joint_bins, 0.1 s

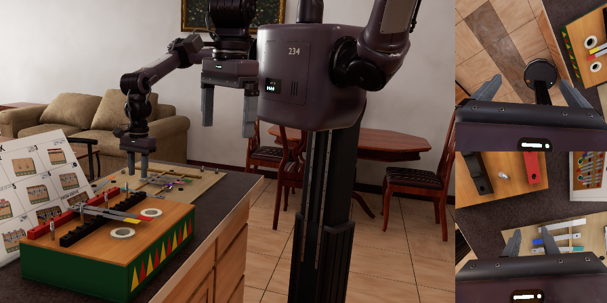R joints 96 85 -116 113 -70 -8 91, 359 -398 148, 1 0 -100, 44 -90 0, 38. L joints 143 32 -131 104 -72 40 152, 477 185 411, 0 0 -100, 0 -100 0, 110. Torso joints 922. Base. Camera 961 778 548, -62 -75 -24, -78 63 5

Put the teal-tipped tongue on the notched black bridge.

122 140 125 131 136 123 119 87 128 128 128 128 128 128 128 255 128 128 128 128
